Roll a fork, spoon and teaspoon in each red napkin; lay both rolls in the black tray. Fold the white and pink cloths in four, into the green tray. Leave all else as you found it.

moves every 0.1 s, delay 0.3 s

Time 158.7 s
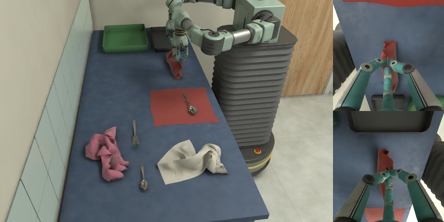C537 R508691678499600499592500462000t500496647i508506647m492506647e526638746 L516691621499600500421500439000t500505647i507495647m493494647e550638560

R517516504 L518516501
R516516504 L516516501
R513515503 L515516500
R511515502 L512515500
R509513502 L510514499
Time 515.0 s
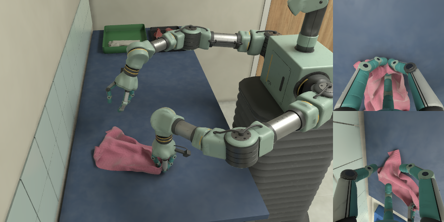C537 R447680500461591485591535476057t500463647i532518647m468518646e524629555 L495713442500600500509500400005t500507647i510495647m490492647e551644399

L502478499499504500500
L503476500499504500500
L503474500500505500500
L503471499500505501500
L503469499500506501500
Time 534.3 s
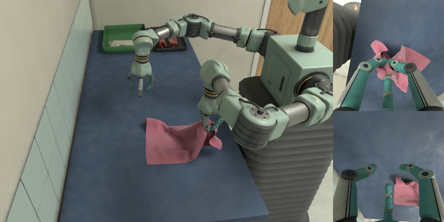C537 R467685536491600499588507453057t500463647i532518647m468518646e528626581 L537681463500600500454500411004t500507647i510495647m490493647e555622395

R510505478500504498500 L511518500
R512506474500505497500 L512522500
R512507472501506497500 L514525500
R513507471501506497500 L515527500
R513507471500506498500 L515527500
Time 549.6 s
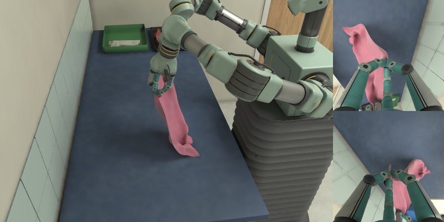C537 R493641521469595504558522422002t500496648i508509649m491507647e537598583 L487641471470595504423478440002t500501646i507493646m488489647e552599418

R502466514502507508500 L491464515502507509500
R502468513502507507500 L491466515502506508500
R501470512502507507500 L491469514502506508500
R501473511502506507500 L491472513502506507500
R501476510503505506500 L492474513502506507500
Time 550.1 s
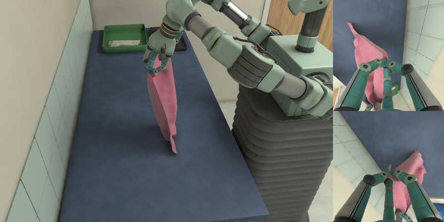C537 R494624528457590511546532417002t500496648i507509649m491507647e545587585 L482624479457590511420468449002t500501646i507493646m488489647e553592423

R501478509503505506500 L492476512502505506500
R500479509502505505500 L492478511502504506500
R500480508502505505500 L492480510502504506500
R500482507502504505500 L493482509502504505500
R500488505 L496488506
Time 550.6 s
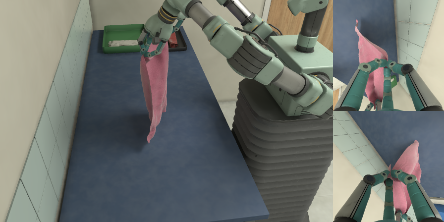C537 R494612533449584518534539414002t500496648i507509649m491508647e551580585 L477612486450585518419462455002t500501646i507493646m488489647e554589430

R501494502
L501497499500500501500
hold
hold
L502499499
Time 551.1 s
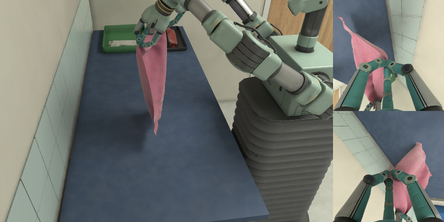C537 R493605536446581522527542414002t500496648i507509649m491508647e554577584 L474606490446581523419458458002t500501646i507493646m488489647e554588434

hold
hold
hold
hold
hold
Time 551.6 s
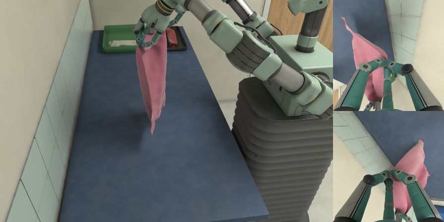C537 R493605536446581522527542414002t500496648i507509649m491508647e554577584 L474605490446581523420458458002t500501646i507493646m488489647e554588434

hold
hold
hold
hold
hold
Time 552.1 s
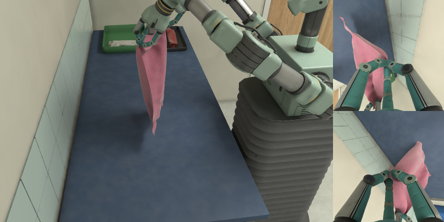C537 R493605536446581522527542414002t500496648i507509649m491508647e554577584 L474605490446581523420458458002t500501646i507493646m488489647e554588434

hold
hold
hold
hold
hold
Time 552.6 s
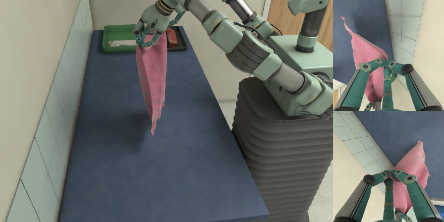C537 R493605536446581522527542414002t500496648i507509649m491508647e554577584 L474605490446581523420458458002t500501646i507493646m488489647e554588434

hold
hold
hold
hold
hold
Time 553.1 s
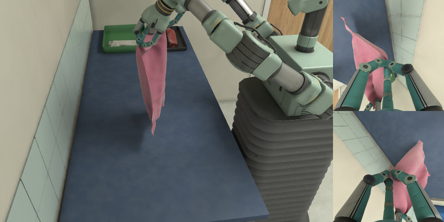C537 R493605536446581522527542414002t500496648i507509649m491508647e554577584 L474605490446581523420458458002t500501646i507493646m488489647e554588434

hold
hold
R502504500 L502504499
R503509499500500499500 L503509498
R503513499 L503513498499500499500
R504513498500500499500 L504514497
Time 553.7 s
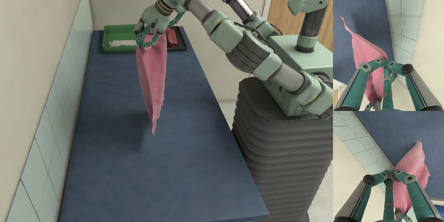C537 R493606536446581522527542414002t500496648i507509649m491508647e554577584 L474605490446581523420458458002t500501646i507493646m488489647e554588434

R505514498499501499500 L505514497499500499500
R506514498 L506514497500500499500
R507514498499500499500 L506514497500500498500
R507514498500500498500 L507514496499500498500
R508514497500500498500 L509515496
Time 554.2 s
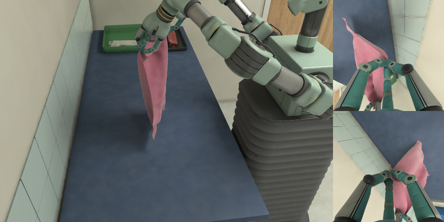C537 R494612536447582522528541413002t500496648i507509649m491508647e552579586 L475612489447582522419458458002t500501646i507493646m488489647e553590431

R510514496499500498500 L511515495499500498500
R514514495499500498500 L513515494499500498500
R516515494499500497500 L515514493499500497500
R518515493499500497500 L517515493499500497500
R519515493499500496500 L519515492499500497500
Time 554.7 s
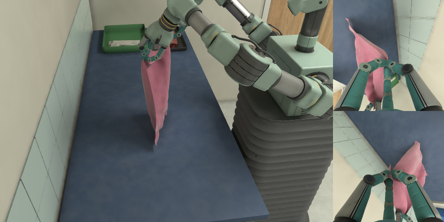C537 R497619534449583521529539413002t500496648i507509649m491508647e550583587 L478619488449583521418460458002t500501646i507493646m488489647e552593426

R520515492499500496500 L520516491498500497500
R521516492499501496500 L521516491498500496500
R522516491498500496500 L522516491498501496500
R523516491498500496500 L523516490498500496500
R524516491498500496500 L524516490498500496500
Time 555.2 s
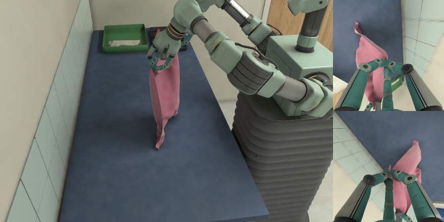C537 R506628531454587519531536412002t500496648i507509649m491508647e547586588 L487628484453586519416464459002t500501646i507493646m488489647e553596418

R525516490498500496500 L524516490498500495500
R525517490498500495500 L525516489498500495500
R525517490499500495500 L525517489498500495500
R525518490499500495500 L525518489498500495500
R525519490498500495500 L525519490498500495500
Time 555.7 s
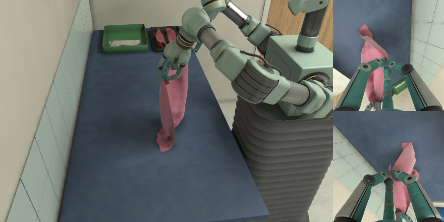C537 R515635527458589516533532411002t500496648i507509649m491508647e544589587 L496635481459589517414468460002t500501646i507493646m488489647e555597412

R525520491498501494500 L525520490498500495500
R524520491498501495500 L524520491498500495500
R524520491498500495500 L523520491498500495500
R523520491498500495500 L523520491498500495500
R523519492498500495500 L523520491498500495500
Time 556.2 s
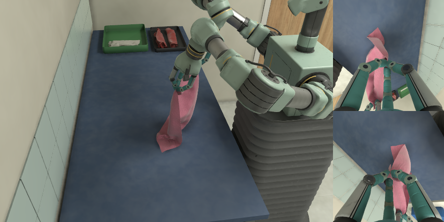C537 R526644522466593514535527410002t500496648i507509649m491508647e540594584 L507644476465593514412473461002t500501646i507493646m488489647e557600405

R522518492498500495500 L522518491498500495500
R522517492499500495500 L522517491498500495500
R522516492499500496500 L521516491498500495500
R521515492499500496500 L521515492498500496500
R521514492498500496500 L521513492498500496500
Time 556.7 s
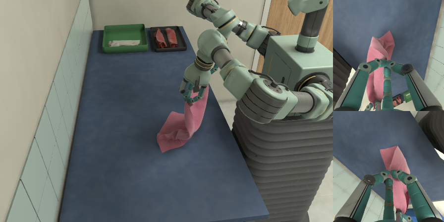C537 R536654518472595511537521409002t500496648i507509649m491507647e535602579 L517654472472595512410478462002t500501646i507493645m488489647e558604400

R520512493498500496500 L520512492498500496500
R520511493499500496500 L519511492498500496500
R519510494499500496500 L518510493498500497500
R518510494499500497500 L518509494498500497500
R517509494499500497500 L517508494499500497500
